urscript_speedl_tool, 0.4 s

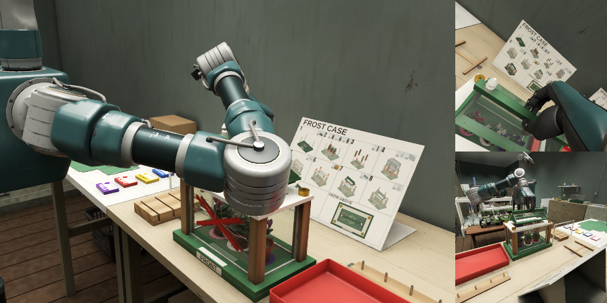R 55 275 913, 0 100 -1, 78 0 63, 11, tips 15 34 124, 24 60 126, 6 60 125, -9 41 57, -21 40 52. Base. Camera 565, 0 30 95, 100 -1 0

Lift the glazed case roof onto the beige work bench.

speedl(in_tool([-0.026, 0.236, -0.010, 0.00, 0.00, 0.00]), a=5)
rq_move(255)
set_thumb([0.000, 0.000, 0.000])
set_index([-0.001, -0.003, 0.001])
set_middle([0.000, 0.000, 0.000])
set_ring([-0.001, 0.002, -0.002])
set_little([-0.001, 0.002, -0.002])
set_base([0.000, 0.000, 0.000])
